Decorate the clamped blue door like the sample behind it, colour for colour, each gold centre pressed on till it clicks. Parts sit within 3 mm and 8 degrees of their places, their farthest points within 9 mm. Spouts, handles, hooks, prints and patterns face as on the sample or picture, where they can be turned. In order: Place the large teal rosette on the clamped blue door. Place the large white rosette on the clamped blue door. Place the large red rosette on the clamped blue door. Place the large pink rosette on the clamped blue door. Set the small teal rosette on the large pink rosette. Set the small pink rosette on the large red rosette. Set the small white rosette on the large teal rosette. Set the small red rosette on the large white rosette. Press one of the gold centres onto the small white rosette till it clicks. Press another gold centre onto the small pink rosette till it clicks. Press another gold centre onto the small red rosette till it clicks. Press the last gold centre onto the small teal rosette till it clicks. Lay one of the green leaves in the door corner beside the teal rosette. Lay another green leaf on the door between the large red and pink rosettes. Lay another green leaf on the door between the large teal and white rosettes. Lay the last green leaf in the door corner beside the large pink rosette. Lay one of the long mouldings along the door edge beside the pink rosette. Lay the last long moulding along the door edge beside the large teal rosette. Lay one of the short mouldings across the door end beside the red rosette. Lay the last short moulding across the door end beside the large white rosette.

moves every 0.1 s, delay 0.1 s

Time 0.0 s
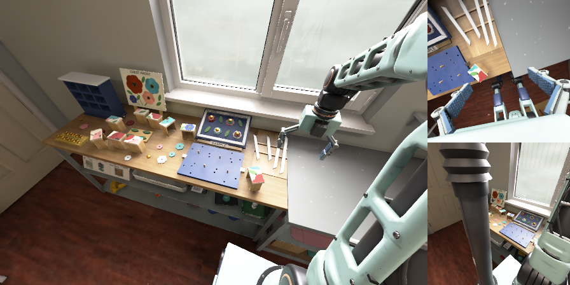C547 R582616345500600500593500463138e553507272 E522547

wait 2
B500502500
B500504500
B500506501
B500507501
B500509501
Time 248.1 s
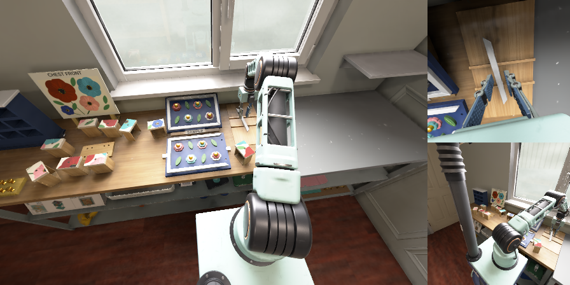C554 R546671424500600499597500525031e541559348 E492554

R499510500
R500507500
hold
R500500500
R500500500500500500478
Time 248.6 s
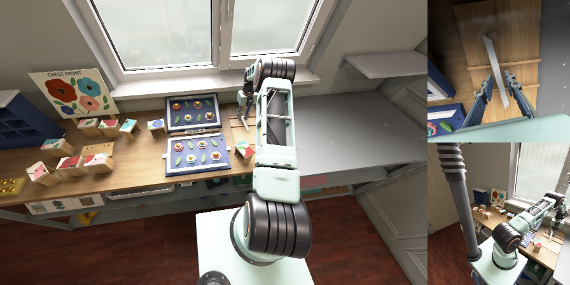C554 R546675424500600500597500526031e541561348 E492554

hold
hold
hold
hold
hold
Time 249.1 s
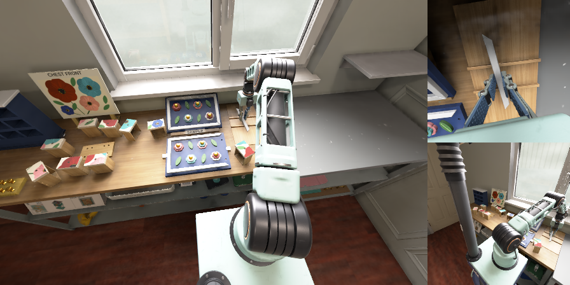C554 R546675424500600500597500526017e541561348 E492554

R500489500
R500476500
R498464497500496500500
R496461493499490500500
R495469491499485500500
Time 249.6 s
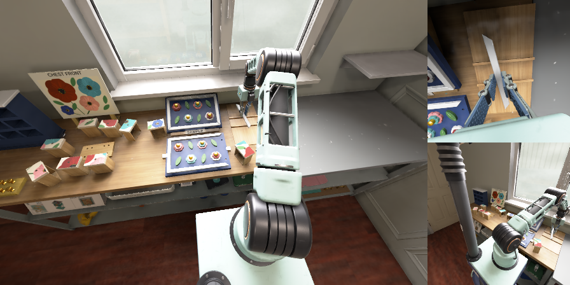C554 R545662422501600500594499533017e540551344 E492554

R494483489500483500500
R493494488500482500500
R493497489499482500500
R493500489499482501500
R493501488499482501500
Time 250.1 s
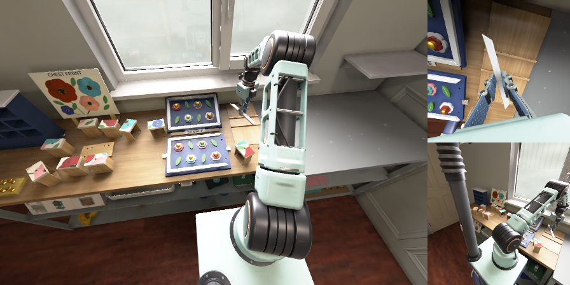C554 R541657416500600500578500563017e542543340 E492554

R494501488500482500500
R493500489500482500500
R493500488500482500500
R493501488500481500500
R494500488500482500500
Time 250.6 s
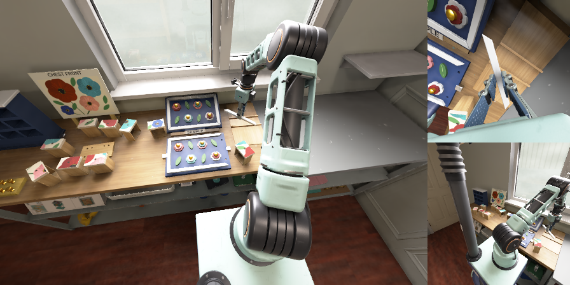C554 R538657410500600500551500586017e543538337 E492554

R493501489500482500500
R493500488499482500500
R493501488499482500500
R494501489500482500500
R494500489500481500500
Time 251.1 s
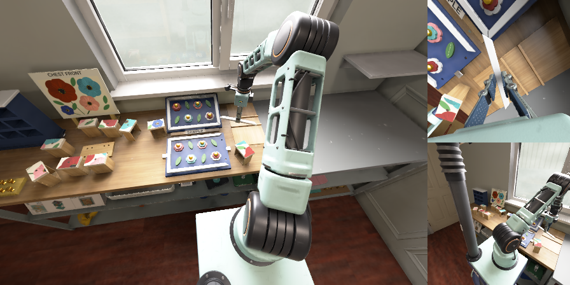C554 R534658403500600500518500598017e545535334 E492554

R493500488500482500500
R493501488500482501500
R494501488500482500500
R494500489500482500500
R493500489499482500500
